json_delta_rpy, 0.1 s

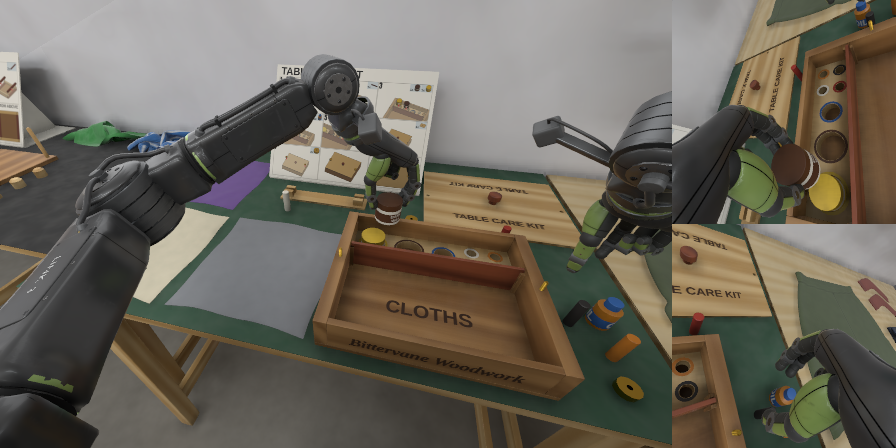R 471 -265 123, -1 0 -100, 70 -71 0, 46, tips 15 16 124, 24 77 126, 7 77 125, -10 40 66, -22 40 59. L 546 22 125, 0 0 -100, -50 86 0, 38, tips 14 -19 124, 23 -73 125, 6 -71 125, -10 -43 56, -22 -42 51. Base. Camera 106 18 415, 76 18 -63, 22 -97 0

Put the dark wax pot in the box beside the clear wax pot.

{"right": {"position": {"x": -3.0, "y": -15.7, "z": 0.3}}, "left": {"position": {"x": -3.9, "y": -13.2, "z": -2.2}, "rotation": {"roll": 0.1, "pitch": -0.2, "yaw": -0.2}, "grip": 0.24}}
